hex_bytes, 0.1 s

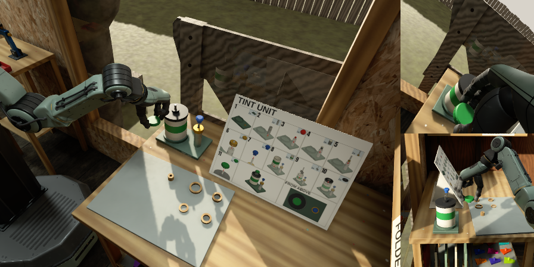R -130 599 677, 2 100 2, 57 -3 82, 39, tips 19 25 149, 31 82 150, 8 83 150, -13 52 68. Camera 770, 4 70 71, 100 -5 0

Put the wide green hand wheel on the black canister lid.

7E691875B800800800CB5800800800800800800800800800800800800
